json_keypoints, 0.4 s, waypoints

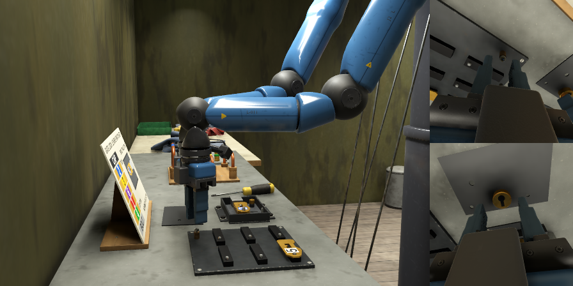R 546 -33 49, 0 -1 -100, -6 -100 1, 50. L 551 161 63, 0 -1 -100, 38 -92 1, 28. Base. Camera 625 1065 356, -13 -98 -14, -99 13 -1
{"right": {"points": [546.0, -32.1, 168.9, 547.7, 2.1, 48.7, 543.4, -67.7, 49.1]}, "left": {"points": [551.2, 161.6, 182.8, 560.4, 138.5, 63.0, 542.0, 182.9, 62.6]}, "base": [0.0, 0.0, 0.000]}

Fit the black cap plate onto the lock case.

{"right": {"points": [546.3, -32.3, 161.8, 547.8, 0.5, 41.6, 543.9, -66.2, 41.9]}, "left": {"points": [550.7, 160.9, 182.8, 560.0, 137.9, 63.0, 541.7, 182.4, 62.7]}, "base": [0.0, 0.1, 0.000]}
